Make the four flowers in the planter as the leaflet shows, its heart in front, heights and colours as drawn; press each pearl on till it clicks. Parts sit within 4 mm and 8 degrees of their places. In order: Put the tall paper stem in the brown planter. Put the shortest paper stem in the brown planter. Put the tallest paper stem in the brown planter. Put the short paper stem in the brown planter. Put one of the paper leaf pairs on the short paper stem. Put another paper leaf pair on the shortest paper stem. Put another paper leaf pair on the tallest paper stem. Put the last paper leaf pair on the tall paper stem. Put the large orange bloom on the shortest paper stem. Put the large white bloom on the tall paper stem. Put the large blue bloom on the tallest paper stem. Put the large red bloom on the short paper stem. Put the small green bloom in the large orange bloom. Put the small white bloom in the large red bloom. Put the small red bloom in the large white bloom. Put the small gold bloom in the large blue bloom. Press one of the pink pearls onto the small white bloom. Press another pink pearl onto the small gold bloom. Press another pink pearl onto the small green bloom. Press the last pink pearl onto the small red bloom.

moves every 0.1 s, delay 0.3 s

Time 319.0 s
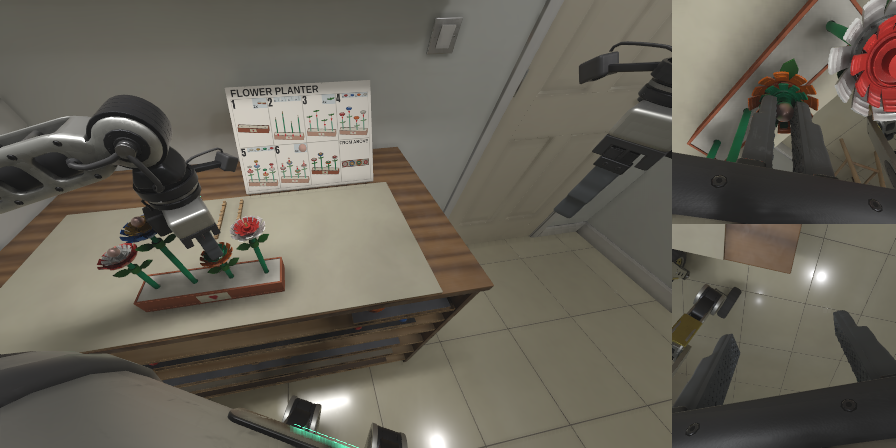C547 R582553311500600500583500556078e615507248 L441582311500600500563500423019e376539282

L500490500
L499482504500499500505
L497484516500492500500
L495490528500486500504
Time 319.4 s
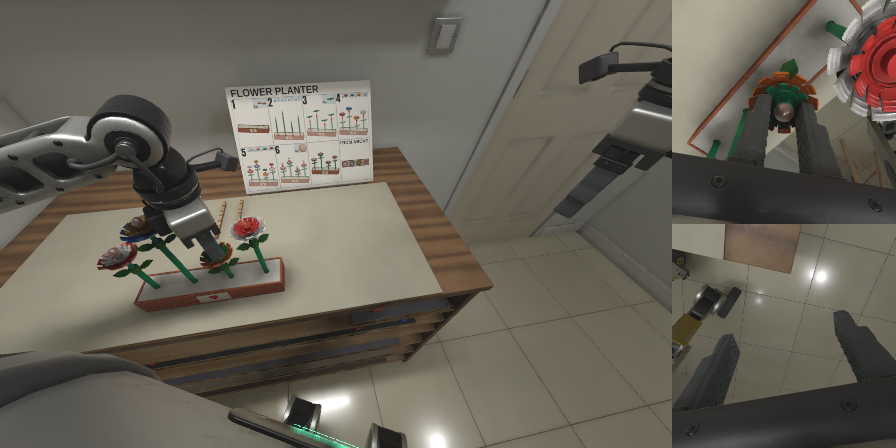C547 R582553311500600500583500556078e615507248 L441582311500600500563500423022e376539282

L492496533500483500500
L489500532500481500500
L483504527501481500500
L477507523501481500500
